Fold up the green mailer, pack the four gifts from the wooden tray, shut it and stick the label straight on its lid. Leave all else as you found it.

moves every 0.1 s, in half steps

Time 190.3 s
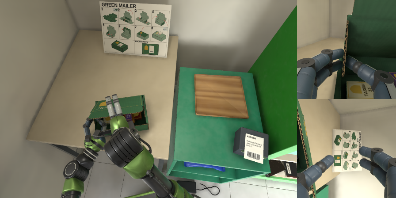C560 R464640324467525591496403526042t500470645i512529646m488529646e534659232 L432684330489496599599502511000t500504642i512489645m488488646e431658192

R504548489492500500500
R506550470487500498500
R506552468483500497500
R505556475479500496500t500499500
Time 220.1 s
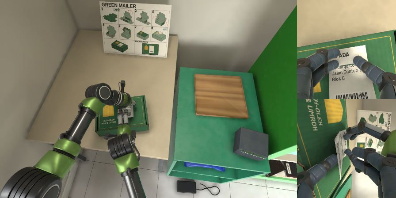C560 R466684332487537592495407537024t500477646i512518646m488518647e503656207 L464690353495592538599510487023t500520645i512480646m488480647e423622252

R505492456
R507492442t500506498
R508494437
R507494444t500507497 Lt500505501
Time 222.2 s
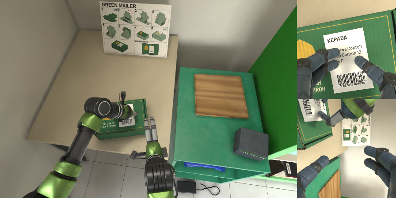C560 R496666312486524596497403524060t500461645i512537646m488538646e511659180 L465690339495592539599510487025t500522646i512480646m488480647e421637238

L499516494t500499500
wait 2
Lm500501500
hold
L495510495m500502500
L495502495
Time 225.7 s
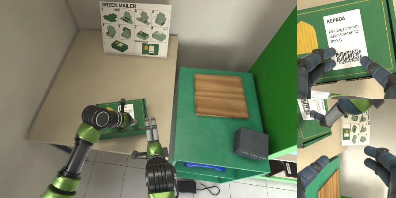C560 R497665312487524596497403524060t500461645i512537646m488538646e511659180 L466687328495592539599511487041t500532646i512474647m488475647e420643229

L438426457513504493500t500508499
L414432440516506491500t500499500
L403436432520508490500
L398438431520508490500
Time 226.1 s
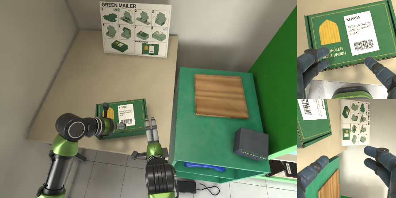C560 R497665312487524596497403524060t500461645i512537646m488538646e511659179 L453673319502588548599507484060t500539646i512463646m488462647e412650219

L398440431520508490500
L396440431520506488500
L398440431520506488500
L405444433518506490500
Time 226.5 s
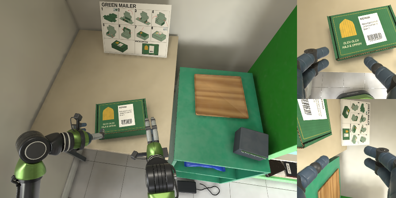C560 R497665312487524596497403524060t500461645i512537646m488538646e511659179 L436663308510581558598502481059t500539646i512463646m488462647e404656204

L417452443517506493500
L441466459513504493500
L467480476507502496500
hold
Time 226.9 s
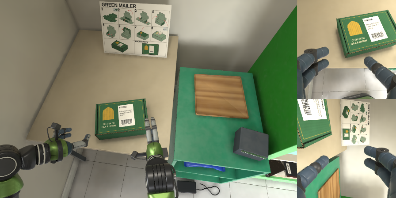C560 R496665312487524596496403524060t500461645i512537646m488538646e511659180 L427658301514576563598500479059t500539646i512463646m488462647e401658195

hold
hold
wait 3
L500500500
hold
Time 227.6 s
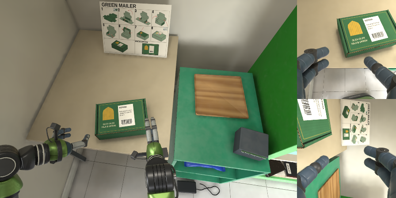C560 R496665312487524596497403524060t500461645i512537646m488538646e511659180 L427658301514577563598500479059t500539646i512463646m488462647e401658195

hold
hold
hold
hold
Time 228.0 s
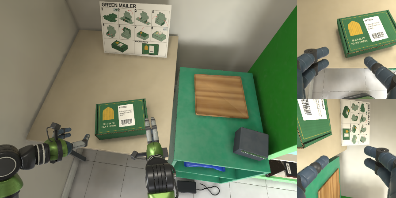C560 R496665312487524596497403524060t500461645i512537646m488538646e511659180 L427658302514577563598500479059t500539646i512463646m488462647e401658195

hold
hold
hold
hold
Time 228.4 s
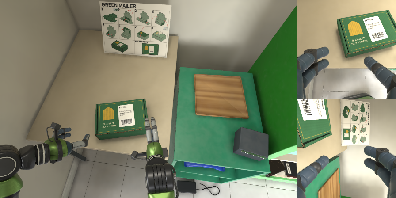C560 R496665312487524596497403524060t500461645i512537646m488538646e511659180 L427658302514577563598500479059t500539646i512463646m488462647e401658195

done
